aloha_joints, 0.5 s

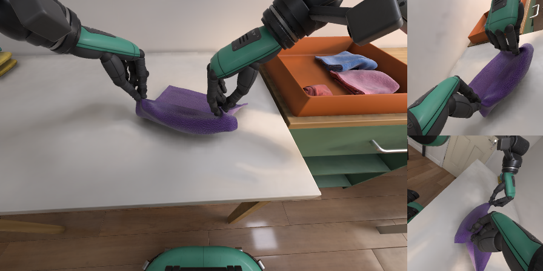R joints 103 47 -61 115 105 -78 -18, 467 -47 882, 0 -1 -100, 7 100 -1, 0, tips 16 50 122, 24 64 126, 4 45 122, -13 49 122, -27 52 110. L joints -23 115 61 125 98 -55 23, 512 143 883, 1 -1 -100, -80 60 -1, 0, tips 15 -41 125, 20 -51 126, 4 -52 125, -13 -47 121, -28 -49 109. Torso joints 81. Base. Head 0 32. Camera 246 0 1086, 59 0 -80, 0 -100 0
[-0.406, 2.008, 1.059, 2.187, 1.711, -0.953, 0.408, 0.00, 0.015, -0.041, 0.125, 0.020, -0.051, 0.126, 0.004, -0.052, 0.125, -0.013, -0.047, 0.121, -0.028, -0.049, 0.109, 1.790, 0.822, -1.070, 2.009, 1.836, -1.359, -0.308, 0.00, 0.016, 0.050, 0.122, 0.024, 0.064, 0.126, 0.004, 0.045, 0.122, -0.013, 0.049, 0.122, -0.027, 0.052, 0.110, 0.081, 0.000, 0.000, 0.000, -0.001, 0.559]

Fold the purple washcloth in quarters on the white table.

[-0.377, 1.867, 1.024, 2.339, 1.657, -0.979, 0.415, 0.00, 0.020, -0.077, 0.106, 0.019, -0.029, 0.116, 0.005, -0.043, 0.120, -0.013, -0.047, 0.121, -0.028, -0.049, 0.109, 1.753, 0.840, -1.088, 2.123, 1.855, -1.327, -0.336, 0.00, 0.020, 0.075, 0.106, 0.020, 0.042, 0.118, 0.005, 0.041, 0.120, -0.013, 0.049, 0.122, -0.028, 0.052, 0.110, 0.081, 0.000, 0.000, 0.000, -0.001, 0.559]
